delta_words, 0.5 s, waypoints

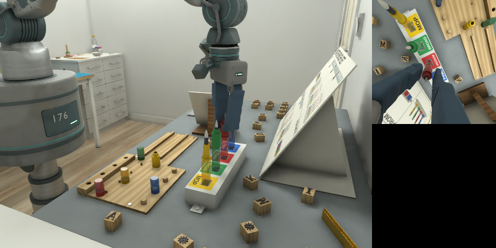R 80 217 601, 0 100 2, -39 -2 92, 27. Base. Camera 336, -1 34 94, 100 2 0

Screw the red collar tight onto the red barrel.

R left 6 near 6 ccw 41 B500500500
